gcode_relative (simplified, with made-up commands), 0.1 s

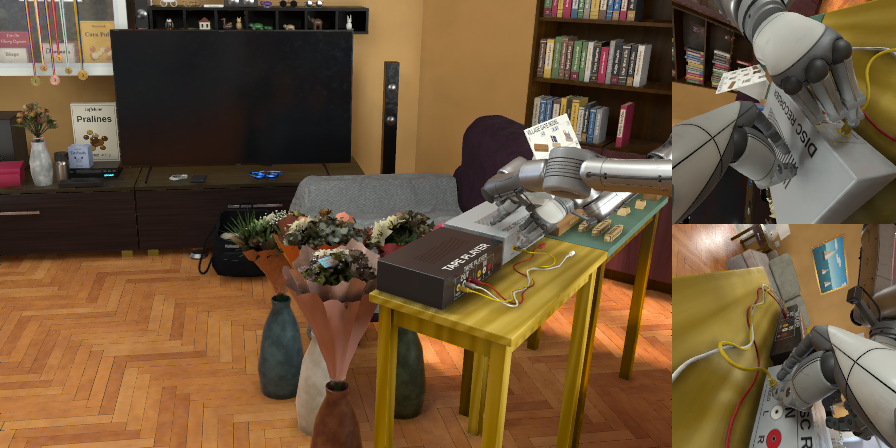R 689 -167 58, 57 19 -80, 1 97 24, 2, tips 16 38 134, 19 62 136, 7 49 68, -11 47 60. L 777 -173 112, 57 -6 -82, 11 99 0, 6, tips 16 -34 135, 17 -67 135, 6 -47 80, -11 -43 71. Base. Camera 10 1738 795, 54 -77 -33, -82 -58 1

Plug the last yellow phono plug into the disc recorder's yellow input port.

T1 G91 G1 X-2.8 Y-4.0 Z5.6 A1.4 B1.3 C-2.8 S8.6
T1 M100 (middle) 0.0 -0.5 2.0
T1 M100 (ring) 0.0 -1.5 3.0
T2 G91 G1 X-0.4 Y-0.1 Z0.4 A0.0 B0.0 C0.0 S7.1
